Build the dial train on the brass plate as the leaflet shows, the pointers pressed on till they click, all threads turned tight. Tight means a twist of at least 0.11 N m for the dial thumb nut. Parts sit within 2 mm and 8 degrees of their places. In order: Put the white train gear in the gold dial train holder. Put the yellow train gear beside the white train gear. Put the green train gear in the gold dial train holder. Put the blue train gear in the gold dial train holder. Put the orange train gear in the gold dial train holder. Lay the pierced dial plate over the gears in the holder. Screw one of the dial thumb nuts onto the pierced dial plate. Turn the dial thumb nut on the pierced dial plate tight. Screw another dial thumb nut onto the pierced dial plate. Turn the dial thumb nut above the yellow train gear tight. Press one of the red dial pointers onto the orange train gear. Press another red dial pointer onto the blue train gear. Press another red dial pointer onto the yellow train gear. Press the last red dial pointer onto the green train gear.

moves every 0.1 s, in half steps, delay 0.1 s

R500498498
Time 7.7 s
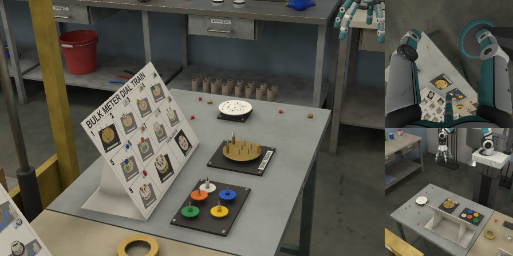C528 R626629632500600500460500408158t500410647i585472647m553573647r447573647l415472647e639504552

Ri502499499l498499499
Ri510497495l490497495
Ri519494489l481494489
R502500500i518494489l482494489
Ri516495489l484495489
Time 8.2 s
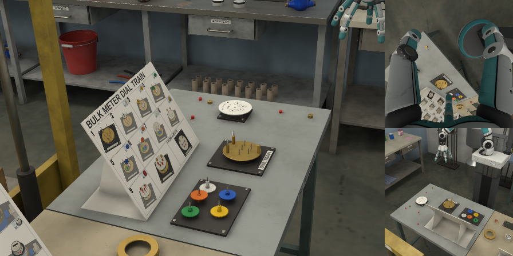C528 R626629632500600500460500408158t500410647i603466637m553573647r447573647l397466637e639504552

Ri512496491l488496491
hold
hold
R500498498
R493494493t500504500m498497500r502497500
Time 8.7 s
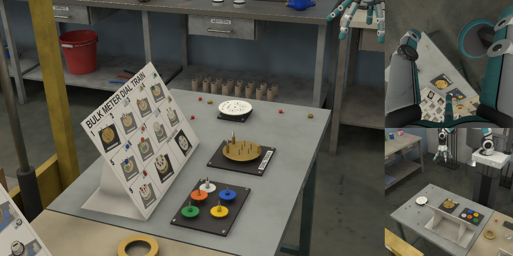C528 R626629632500600500460500408158t500410647i613463629m553573647r447573647l387463629e639504552

R481490485t500507500m496494500r504494500
R465492473t500510500m494492500r506492500
R452498463t500510500m494492500r506492500
R436506451t500509500m494492500r506492500
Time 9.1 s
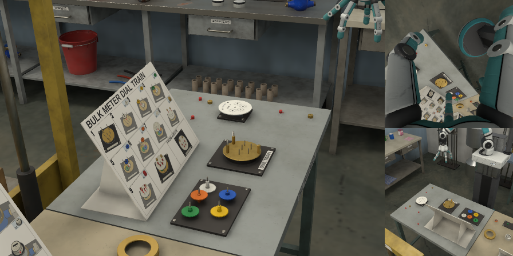C528 R621628628500600500460500408146t500419647i613463629m548565647r452565647l387463629e638503549

R424512443t500507500m494491500r506491500
R418518440t500505500m494491500r506491500
R416520440t500505500m494491500r506491500
R417524438t500506500m493491500r507491500
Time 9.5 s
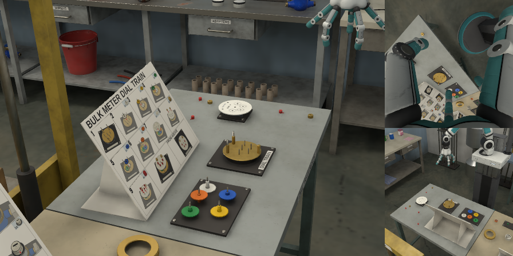C528 R604631616501600500460500408123t500428647i613463629m540555647r460555647l387463629e633502545

R418526440t500507500m493491500r507491500
R418528440t500508500m493491500r507491500
R418530440t500508500m493491500r507491500
R420532440t500508500m493491500r507491500
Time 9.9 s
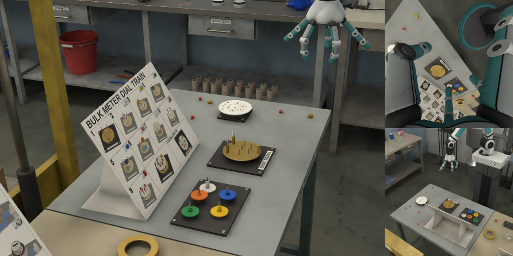C528 R586637603501600500460501408099t500437647i613463629m532544647r468544647l387463629e627503544

R420534442t500508500m493491500r507491500
R420538442t500509500m493490500r507490500
R420540442t500510500m493490500r507490500
R422542443t500510500m493490500r507490500
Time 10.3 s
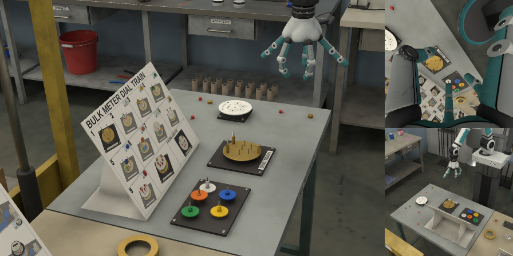C528 R566646589501600500460501408071t500449647i613463629m523532647r477532647l387463629e616506545

R425546445t500511500m493490500r507490500
R425552447t500511499m493490499r507490499
R429556448t500511499m493490499r507490499
R436562453t500511500m493490500r507490500
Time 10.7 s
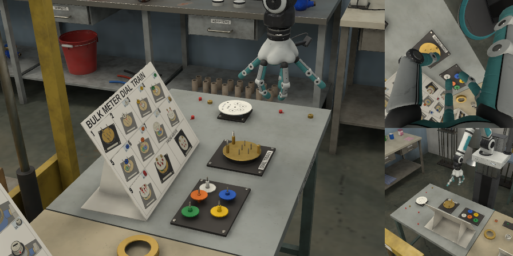C528 R549657577501600500460501408043t500463646i613463629m515521647r485521647l387463629e602513546

R445566460t500511500m496494500r504494500
R459562472t500511500m497496500r503496500
R475556482t500511500m497497499r503497499
R488542490t500511500
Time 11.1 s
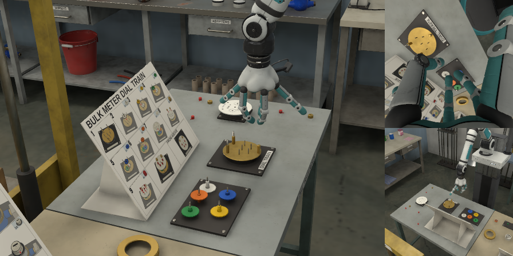C528 R539671570501600500460500408023t500476647i613463629m510514647r490514647l387463629e589522547

R497528496t500502498m497496498r503496498
R502514500t500508495i497501502m494491495r506491495l503501502
Rt500502500i500501500m500500501r500500501l500501500
R502498502t500503499i499500500m499499499r501499499l501500500
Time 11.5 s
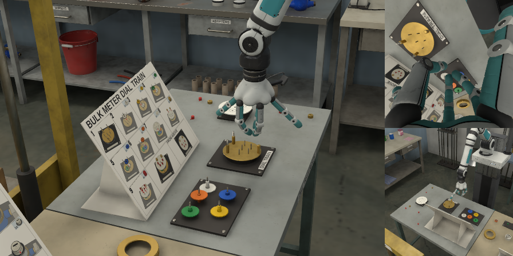C528 R538675569500600500460500408010t500484644i611464631m507509644r493509644l389464631e586525548

Rt500509496i497501503m495494496r505494496l504501503
Rt500498502i501499499m501502501r499502501l499499499
Rt500496503m501503502r499503502
R504496501t500501500i499500501m498499499r502499499l500500501
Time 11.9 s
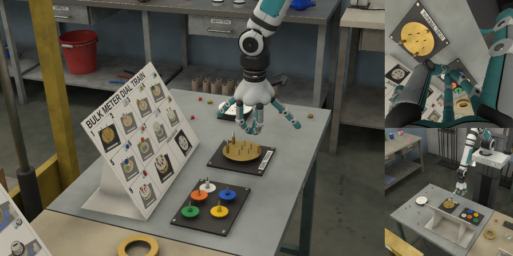C528 R538675569500600500460500408008t500487644i611464631m507508645r493508645l389464631e586525548

Rt500500501i501500499m501503501r499503501l499500499
Ri501500499l499500499
hold
hold
